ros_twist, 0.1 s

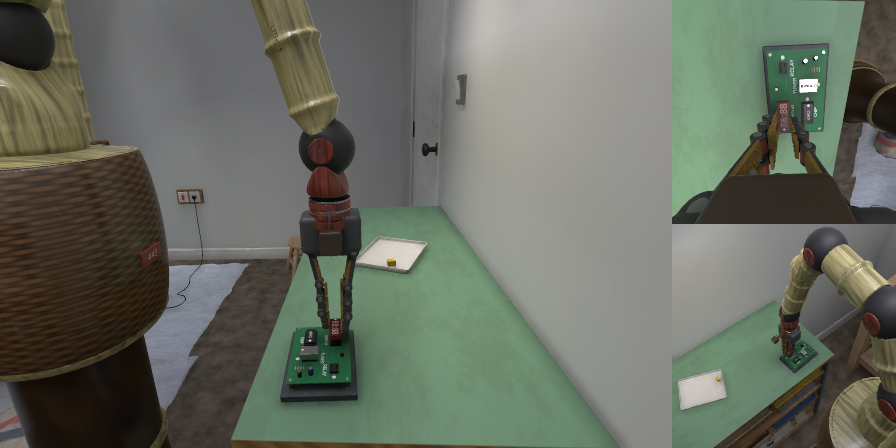R 543 -55 65, 0 0 -100, -100 -8 0, 18. Base. Camera 606 -607 405, -10 95 -31, 100 9 -4

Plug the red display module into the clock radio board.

twist: {linear: {x: -0.005, y: -0.002, z: -0.023}, angular: {x: 0.00, y: 0.00, z: 0.00}}
gripper: {position: 0.000}
cmd_vel: {linear: {x: 0.000, y: 0.000}, angular: {z: 0.00}}
